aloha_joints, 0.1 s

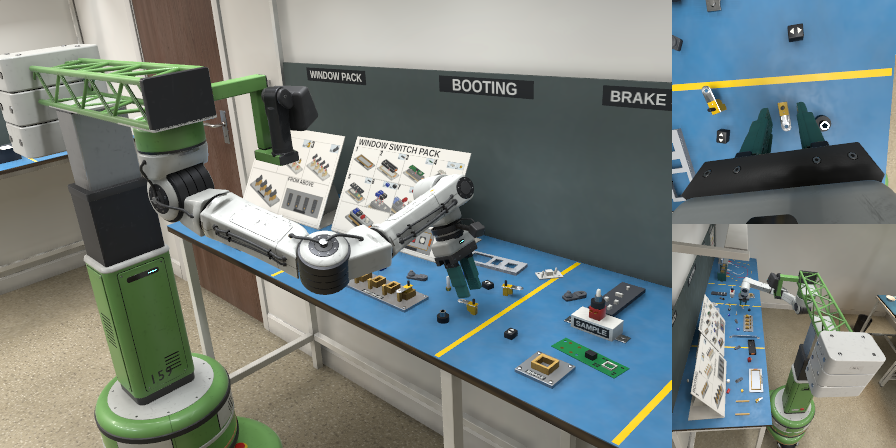R joints -9 72 -75 83 -131 99 78, 744 431 913, 35 4 -93, 10 -100 0, 36. Torso joints 393. Base. Camera 1516 -553 1581, -72 59 -37, 66 75 -10
[-0.162, 1.255, -1.301, 1.446, -2.290, 1.719, 1.360, 0.39, 0.393, 0.000, 0.000, 0.000]

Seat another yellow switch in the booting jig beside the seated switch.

[-0.166, 1.238, -1.315, 1.436, -2.303, 1.696, 1.356, 0.39, 0.393, 0.000, 0.000, 0.000]
